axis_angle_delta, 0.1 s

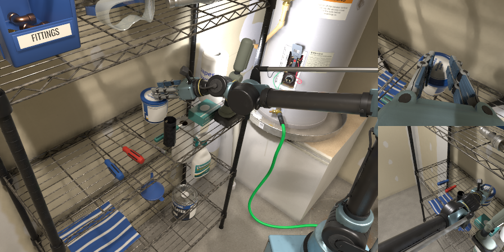R 693 656 140, 40 84 -36, 90 -43 0, 36. Camera -315 607 802, 77 -5 -64, -2 -100 6

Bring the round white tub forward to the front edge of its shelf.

position: 0.0 0.0 -1.1; rotation: -0.89 0.46 0.04 1.5
